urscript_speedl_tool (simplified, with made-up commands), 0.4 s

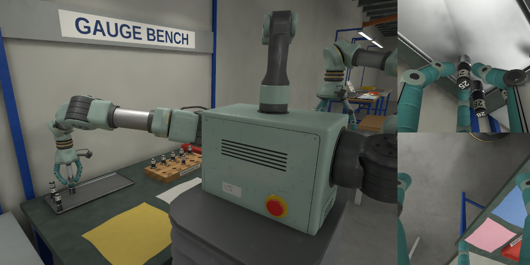R 466 191 832, 0 100 0, -75 0 66, 142, tips 0 -82 147, 71 41 147, -71 41 147. L -535 451 893, 0 100 0, 56 0 -83, 27, tips 0 21 147, 19 -11 147, -19 -11 146. Base. Camera 1372, 0 26 97, 100 0 0

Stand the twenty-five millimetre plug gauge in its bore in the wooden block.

right: speedl(in_tool([0.000, 0.000, 0.000, 0.00, 0.00, 0.00]), a=5)
right: rq_move(0)
right: set_thumb([0.000, 0.000, 0.000])
right: set_index([0.000, 0.000, 0.000])
right: set_middle([0.000, 0.000, 0.000])
left: speedl(in_tool([0.000, 0.000, 0.000, 0.00, 0.00, 0.00]), a=5)
left: rq_move(252)
left: set_thumb([0.000, -0.020, 0.000])
left: set_index([-0.015, 0.008, 0.000])
left: set_middle([0.012, 0.005, 0.000])
set_base([0.000, 0.000, 0.000])
